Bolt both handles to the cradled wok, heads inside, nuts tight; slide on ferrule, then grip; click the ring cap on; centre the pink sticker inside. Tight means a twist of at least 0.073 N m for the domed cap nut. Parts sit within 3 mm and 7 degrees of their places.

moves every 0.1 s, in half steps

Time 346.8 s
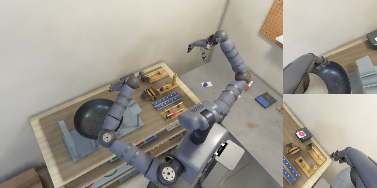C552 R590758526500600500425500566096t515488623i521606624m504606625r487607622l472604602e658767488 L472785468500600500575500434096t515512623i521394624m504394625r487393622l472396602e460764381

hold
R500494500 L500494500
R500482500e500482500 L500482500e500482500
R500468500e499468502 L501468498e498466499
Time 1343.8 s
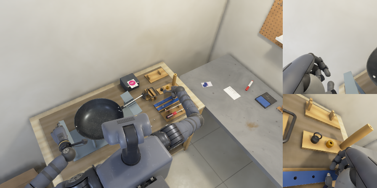C552 R565868528500600500498500600005t518532606i518562607m507544574r490541566l479539560e582798428 L385811417467577555540564434004t518467606i518439607m507457574r490460566l479461560e366787307

Ri501496500
Ri500496500
Rt500496500i500496500
R500500500i500496500
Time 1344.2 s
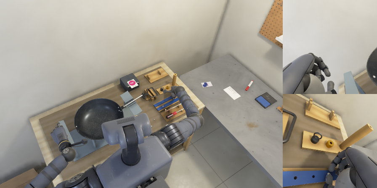C552 R565868527500600500498500600002t518533606i519557608m507544574r490541566l479539560e582798428 L385811417467577555540564434004t518467606i518439607m507457574r490460566l479461560e366787307

Ri500496500
Ri501496500
Ri501495500
Rt500502500i500499500r500500499
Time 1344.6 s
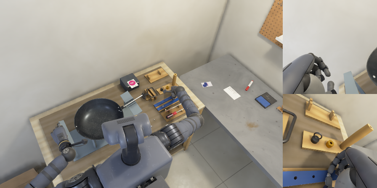C552 R565868527500600500498500600002t518531606i519552608m507544574r490541566l479539560e582798428 L385811417467577555540564434004t518467606i518439607m507457574r490460566l479461560e366787307

Rt500504499i500499499m500500498r500500497l500501498
Rt500504499i500499499m500500497l501500497
Rt500503499m500500497r500500497l501500497
Ri500498499m500500497r500500497l501500498
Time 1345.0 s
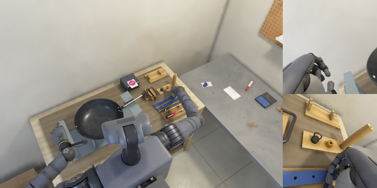C552 R565868527500600500498500600000t518534606i519553608m507544571r490540563l479539557e582798428 L385811418467577555540564434004t518467606i518439607m507457574r490460566l479461560e366787307

Rm500500497l500501498
Rm500500497r500501498
Ri501497499l500501499
Rr500501499
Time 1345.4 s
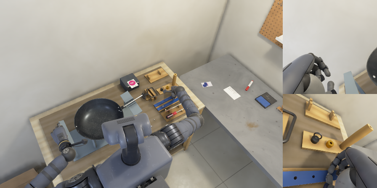C552 R565868527500600500498500600000t518535606i519553608m507544568r490541561l479540555e582798428 L385811417467577555540564434004t518467606i518439607m507457574r490460566l479461560e366787307

hold
Rt500502499i500496498m500500499r500500499l500500499
R500498500
R500496500r500500499
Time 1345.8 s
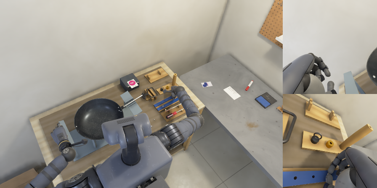C552 R565868528500600500498500600000t518535606i519553608m507544567r490541560l478541554e582798428 L385811417467577555540564434004t518467606i518439607m507457574r490460566l479461560e366787307

R500496500i501496497
hold
hold
hold
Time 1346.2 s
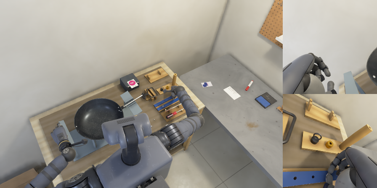C552 R565867528500600500498500600000t518535606i519553608m507544567r490541559l478541554e582798428 L385811418467577555540564434004t518467606i518439607m507457574r490460566l479461560e366787307

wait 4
R500498500
hold
hold
hold
R501502498
R501504498
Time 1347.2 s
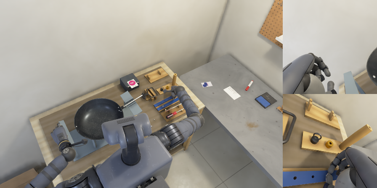C552 R565867527500600500498500600000t518535606i519553608m507544567r490541559l478541554e582798428 L385811418467577555540564434004t518467606i518439607m507457574r490460566l479461560e366787307

R500504500
hold
hold
hold
Rt500501500i500498499
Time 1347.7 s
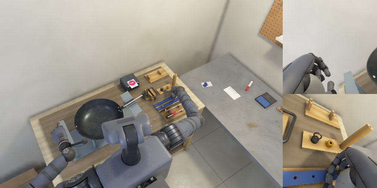C552 R565868527500600500498500600000t518535606i519553608m507544567r490541559l478541554e582798428 L385811417467577555540564434004t518467606i518439607m507457574r490460566l479461560e366787307

Rt500499500i500499500
Rt500498500i500502500
Rt500497500i500503500
Rt500496500i500505500
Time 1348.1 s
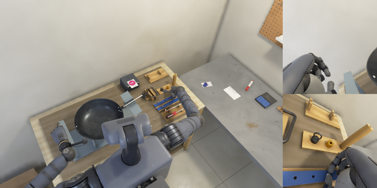C552 R565868527500600500498500600002t518532606i519555608m507544567r490541559l478541554e582798428 L385811418467577555540564434004t518467606i518439607m507457574r490460566l479461560e366787307

Rt500499500i499506500m500500503r500500502l500499502
Rt500502500i499505500m500499505r500498503l500499504
Rm499500506r500498504
Rr500499503l501499503
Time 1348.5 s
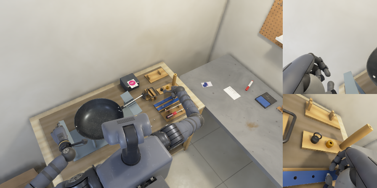C552 R565868527500600500498500600004t518533606i518561608m506543572r490539563l478539557e582798428 L385811417467577555540564434004t518467606i518439607m507457574r490460566l479461560e366787307

Rr500500502l501500502
Rm500500502r500500502
R501500498l500500501
Rr500501501
Rr500501501
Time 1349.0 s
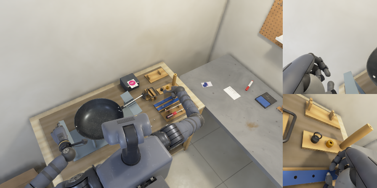C552 R565868527500600500498500600004t518533606i518561608m506543574r490540566l478539559e582798427 L385811417467577555540564434004t518467606i518439607m507457574r490460566l479461560e366787307

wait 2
R500502500
hold
R500502500
hold
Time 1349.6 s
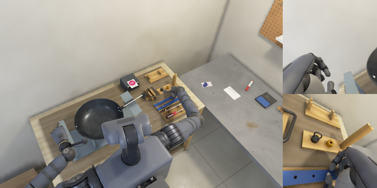C552 R565868527500600500498500600004t518533606i518561608m506543574r490540566l478539559e582798428 L385811418467577555540564434004t518467606i518439607m507457574r490460566l479461560e366787307

hold
hold
Rt500505500i501495500
hold
